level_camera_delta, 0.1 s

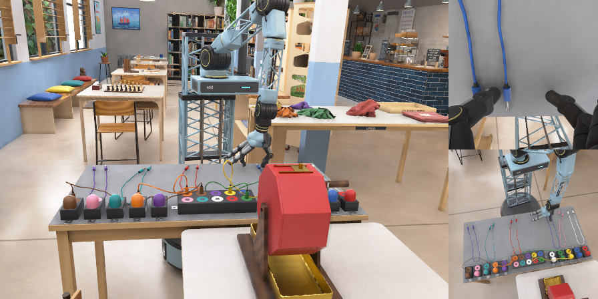R 170 582 1616, -12 98 16, -98 -9 -18, 75, tips 0 -50 176, 30 123 158, 0 48 178, -30 125 157. Base. Camera 614, 1 31 95, 100 -4 0

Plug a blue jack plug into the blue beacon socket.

R493505498500500500499t500500500i500502499m500500500r500500500 B500500500
